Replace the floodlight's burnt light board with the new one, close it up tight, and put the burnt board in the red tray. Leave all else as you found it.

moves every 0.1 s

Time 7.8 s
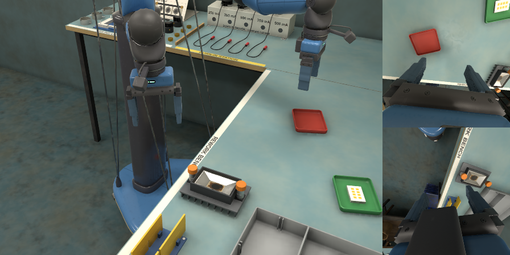C535 R481631440506600494600494502094e464597518 L586631492502600495452496412094e546585564

hold
B502498500
B507492500
B514484500
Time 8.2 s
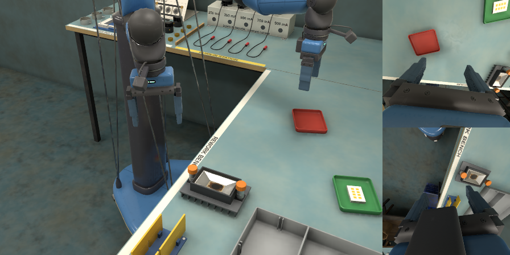C535 R481630438506600493600494502094e464597516 L586631490502600495452496412094e546585562

B520477500
B525471500
B529467500
B533463500
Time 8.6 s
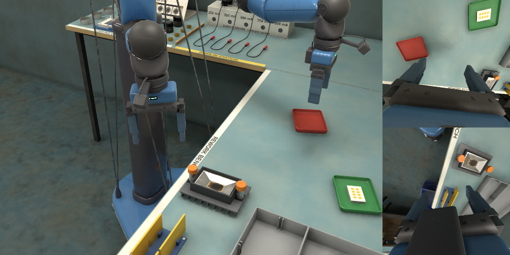C535 R483631419506600494600494502094e466597500 L588631471502600495452496412094e548585546

B534461500
B534462501
B533463501
B530466500
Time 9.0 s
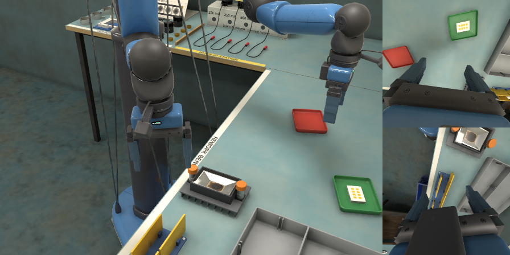C535 R487631396506600494600494502094e469597477 L592631449501600495452496412094e552585523

B526470500
B522475500
B516482500
B509490500
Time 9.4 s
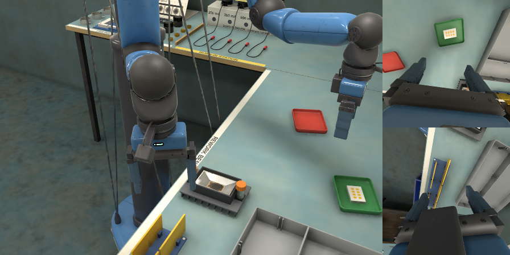C535 R489631382506600494600494502094e471597462 L594632435501600496452497412094e554585508

hold
hold
hold
hold
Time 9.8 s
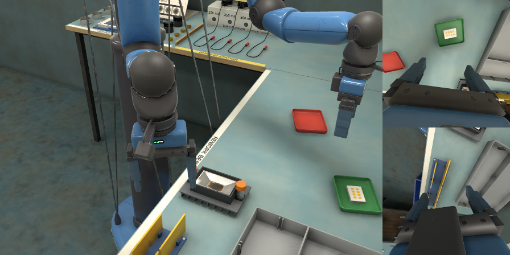C535 R489630384506600494600494502094e472597462 L593631436502600495452496412094e554585507

hold
hold
hold
hold
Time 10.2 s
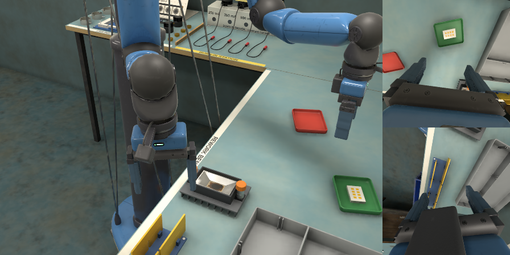C535 R489631383506600494600494502094e472597461 L594632435502600495452497412094e554585507

hold
R500499501501523499460 L510499508500497500500
R500500500503546497460 L521500513500494500500
R500500500503554497460 L527500516500493500500
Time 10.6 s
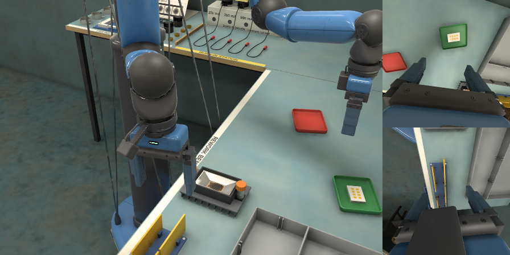C535 R488631383506600494591492458094e472597461 L599631439502600495457496410094e555585508

R500500500503554497500 L528500518500493500500
R500500500503554497500 L529500521500492500500
R500499500504555497465 L530500524500491500500
R500499500504554497500 L531499527500491500500
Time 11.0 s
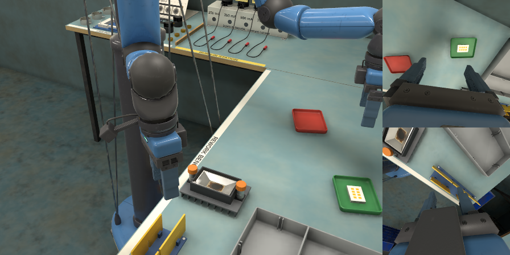C535 R489631383506600494529493405054e472597461 L613631449502600495469496405094e560585511

R500500501503554497500 L531499528500490499500
R500500501503554497500 L531500530500490499500
R500500500503554497500 L532500533500490500500
R500500500503554497500 L531500535501489500500
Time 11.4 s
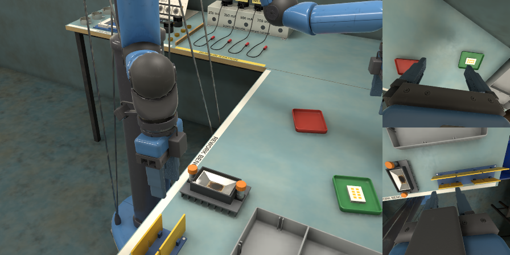C535 R489631383506600494449498414045e471597461 L627631463503600495484496401094e565586516

R500500500503554497500 L530500537501489500500
R500499500504554496500 L529499539500489500500
R502500499503551497500 L528499541500489499500
R516507496503537499500 L526500543500489499500
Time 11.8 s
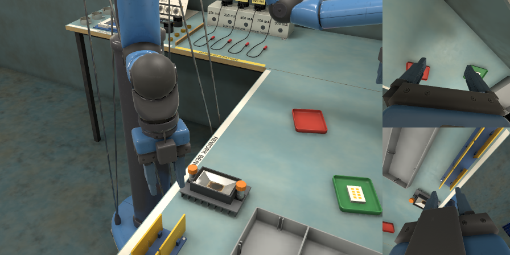C535 R490631383505600494403504475045e472597461 L640631480504600496501496400094e569585522

R532513494502522500500 L524500544500488500500
R537518506502515500500 L522500545501488500500
R533521523502514500500 L521500546501489500500
R523519539501514500500 L518500547500489500500
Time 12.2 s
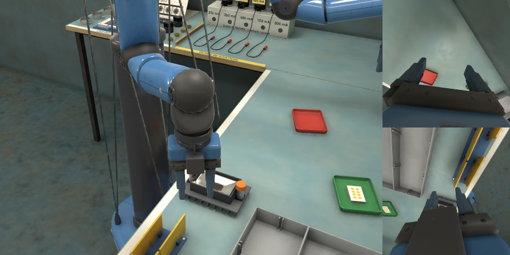C535 R505640388503600496400503499045e471597460 L650632500504600497519496402094e573586529

R512515549501514500500 L516499548500488500500
R503513553502513500500 L513499548501488499500
R498511553502513500500 L511499547501489499500
R494510553501514500500 L508499546500490500500
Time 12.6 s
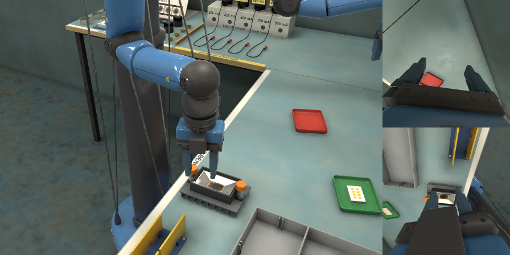C535 R506645411502600497402502521045e459594474 L656631522505600498536496407094e575586537

R492509552501514500500 L507499544500490500500
R492508549502513500500 L505500543501490500500
R493509544502513500500 L504500542501490500500
R494510535502512501500 L502500541500490500500
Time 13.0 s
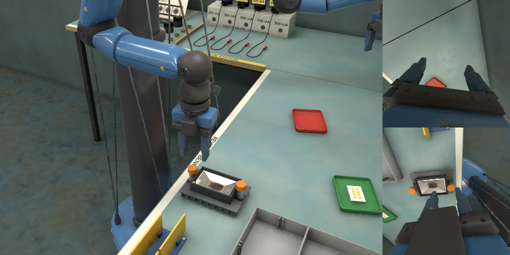C535 R503649432500600499408501540045e442587481 L658631541505600498550496414094e576585543

R495511523502509501500 L500500539500491500500
R497507511501505500500 L499500536501492500500
R500502503 L498500534501492500500
L497500531500493500500
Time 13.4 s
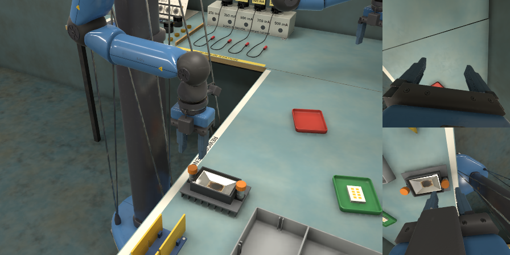C535 R502652436500600500411500546045e436585480 L657631557505600499561496421094e576585549

R500500500 L497500527500494500500
L498499516
hold
L500499500
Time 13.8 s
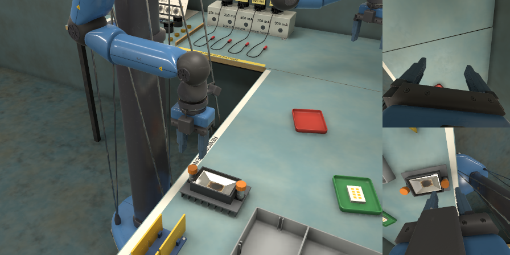C535 R502652436500600500411500546045e436585480 L657631563505600499564496423094e576586552

hold
hold
hold
R500510497500503500500
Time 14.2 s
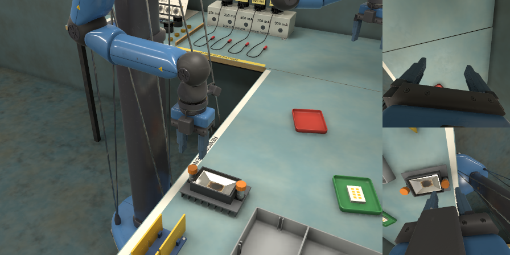C535 R502652436500600500411500546045e436585480 L657631563505600500564496423094e576585552

R500520494500505500500
R500523496500504500500
R500521498
R500516499
